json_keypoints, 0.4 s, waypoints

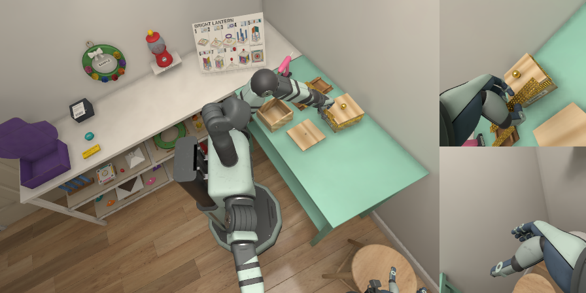R 585 -416 175, 64 69 -34, 74 -68 -1, 76, tips 13 -5 104, 18 83 105, 3 84 105, -10 84 102. L 490 292 141, 1 1 -100, -85 -53 -2, 11, tips 14 -22 91, 15 -55 92, 5 -37 57, -8 -32 50. Base. Camera 177 -401 1173, -16 48 -86, 98 -2 -20
{"right": {"points": [509.0, -499.2, 215.6, 550.1, -383.5, 175.2, 620.5, -448.3, 174.7], "thumb": [12.6, -4.7, 104.5], "index": [17.7, 83.3, 105.4], "middle": [3.4, 83.7, 105.2], "ring": [-10.4, 84.4, 102.2]}, "left": {"points": [488.5, 290.1, 260.9, 476.9, 283.5, 140.7, 503.4, 300.2, 141.3], "thumb": [14.0, -22.0, 90.9], "index": [14.8, -54.9, 91.9], "middle": [5.3, -36.8, 57.2], "ring": [-8.2, -31.7, 49.9]}, "base": [0.0, 0.0, 0.000]}

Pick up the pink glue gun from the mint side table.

{"right": {"points": [508.7, -499.1, 215.8, 549.7, -383.4, 175.4, 620.2, -448.2, 175.0], "thumb": [12.8, -5.0, 104.4], "index": [17.7, 82.7, 106.2], "middle": [3.3, 83.5, 105.2], "ring": [-10.5, 84.9, 102.2]}, "left": {"points": [488.2, 290.5, 261.1, 481.5, 286.8, 140.9, 498.4, 297.5, 141.3], "thumb": [14.1, -25.4, 89.4], "index": [15.5, -50.3, 90.1], "middle": [5.3, -36.8, 57.1], "ring": [-8.2, -31.9, 50.2]}, "base": [-2.3, -5.4, 0.108]}
